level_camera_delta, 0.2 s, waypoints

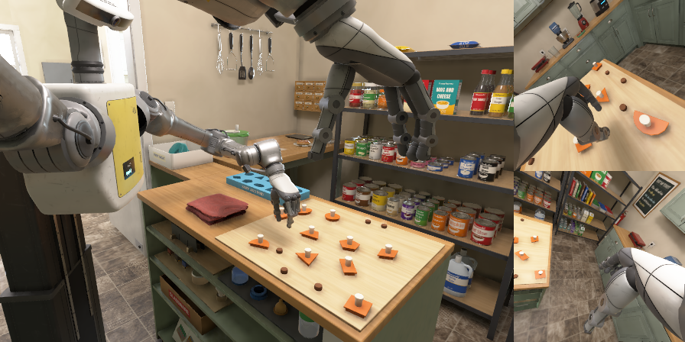R 132 79 371, 0 100 0, 99 0 10, 104, tips 9 -10 133, 25 112 135, 7 113 135, -11 113 131. L 87 425 882, 3 100 -3, -55 4 83, 22, tips 14 -24 134, 17 -78 136, 7 -47 80, -11 -44 71. Base. Camera 515, 0 28 96, 100 0 0

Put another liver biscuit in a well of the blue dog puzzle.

L491503467500494501501t500501500i500500500m500500500r500500499 B500500500
